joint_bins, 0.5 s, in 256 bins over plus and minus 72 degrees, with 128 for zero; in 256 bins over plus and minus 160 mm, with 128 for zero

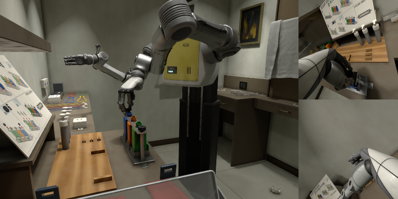R joints -28 45 55 113 -79 43 -123, 410 -561 375, 76 65 -3, 65 -76 -9, 104, tips 9 -10 133, 25 112 135, 7 113 135, -11 113 131. L joints 99 21 -101 133 54 -93 146, 443 -78 144, 0 0 -100, -99 -14 0, 19, tips 16 -33 134, 26 -69 135, 6 -67 135, -11 -46 61. Torso joints 723. Base. Camera 1033 572 361, -74 -65 -20, -66 75 -1

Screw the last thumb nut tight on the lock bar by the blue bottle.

128 128 128 128 128 128 128 255 128 128 128 128 128 128 128 128 128 128 128 128 128 138 118 133 102 151 99 7 128 125 127 128 130 128 128 129 127 128 128 128 129 128 128 128
